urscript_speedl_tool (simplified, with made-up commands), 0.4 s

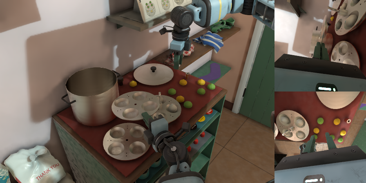R 156 519 873, -1 100 0, 44 0 90, 35. L 4 563 592, -41 8 91, 4 100 -7, 3. Base. Camera 699, -3 60 80, 100 4 0

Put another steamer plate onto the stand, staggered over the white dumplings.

right: speedl(in_tool([0.000, 0.000, 0.000, 0.00, 0.00, 0.00]), a=5)
right: rq_move(173)
left: speedl(in_tool([0.130, -0.057, 0.063, 0.09, 0.69, 0.04]), a=5)
left: rq_move(255)
set_base([0.000, 0.000, 0.000])
